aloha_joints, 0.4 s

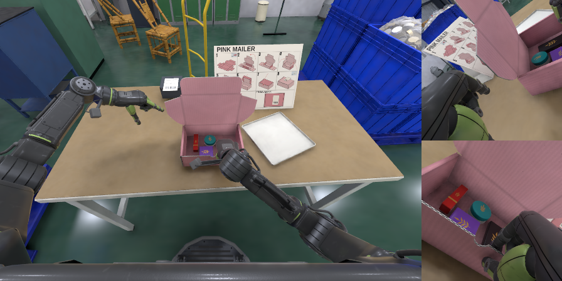R joints 21 16 -50 119 -7 -90 50, 431 -37 853, 15 2 -99, 99 4 15, 0, tips 16 41 121, 17 52 123, 6 45 63, -10 42 56, -22 42 51. L joints 55 43 -44 64 107 -69 -66, 584 246 931, 12 -29 -95, -36 88 -31, 65, tips 15 8 124, 15 -101 125, 6 -44 75, -10 -40 66, -22 -39 59. Torso joints 432. Base. Head 0 52. Camera 94 1 1394, 62 0 -79, 0 -100 0
[0.957, 0.753, -0.759, 1.117, 1.874, -1.198, -1.154, 0.67, 0.015, 0.008, 0.124, 0.015, -0.101, 0.125, 0.006, -0.044, 0.075, -0.010, -0.040, 0.066, -0.022, -0.039, 0.059, 0.371, 0.277, -0.870, 2.082, -0.125, -1.567, 0.868, 0.00, 0.016, 0.041, 0.121, 0.017, 0.052, 0.123, 0.006, 0.045, 0.063, -0.010, 0.042, 0.056, -0.022, 0.042, 0.051, 0.432, 0.000, 0.000, 0.000, -0.002, 0.908]

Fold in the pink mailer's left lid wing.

[0.960, 0.739, -0.767, 1.143, 1.855, -1.180, -1.118, 0.67, 0.015, 0.008, 0.125, 0.015, -0.101, 0.126, 0.006, -0.044, 0.074, -0.010, -0.041, 0.066, -0.021, -0.039, 0.059, 0.360, 0.281, -0.876, 2.056, -0.126, -1.547, 0.872, 0.00, 0.021, 0.072, 0.104, 0.024, 0.022, 0.103, 0.006, 0.045, 0.063, -0.011, 0.042, 0.056, -0.021, 0.041, 0.051, 0.432, 0.000, 0.000, 0.000, 0.001, 0.907]
